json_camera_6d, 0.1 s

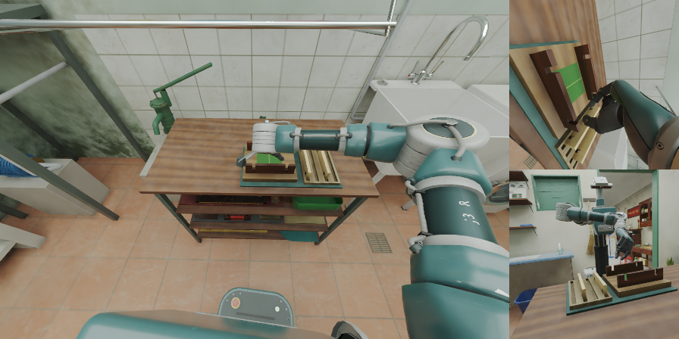R 99 -59 644, 57 43 70, -28 -70 66, 5, tips 21 30 125, 21 65 125, 5 34 76, -9 33 68, -19 34 61. Base. Camera 595, 0 -62 -78
{"arm": {"position": [0.099, -0.059, 0.644], "rotation": [-0.771, 0.574, 0.275, -0.284, -0.696, 0.659], "gripper": 0.005, "thumb": [0.021, 0.030, 0.125], "index": [0.021, 0.065, 0.125], "middle": [0.005, 0.034, 0.076], "ring": [-0.009, 0.033, 0.068], "little": [-0.019, 0.034, 0.061]}, "base": [0.000, 0.000, 0.000]}

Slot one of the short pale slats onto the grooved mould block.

{"arm": {"position": [0.115, -0.064, 0.647], "rotation": [-0.726, 0.666, 0.173, -0.446, -0.647, 0.618], "gripper": 0.005, "thumb": [0.021, 0.029, 0.125], "index": [0.021, 0.065, 0.125], "middle": [0.005, 0.034, 0.076], "ring": [-0.009, 0.033, 0.068], "little": [-0.019, 0.034, 0.061]}, "base": [0.000, 0.000, 0.000]}
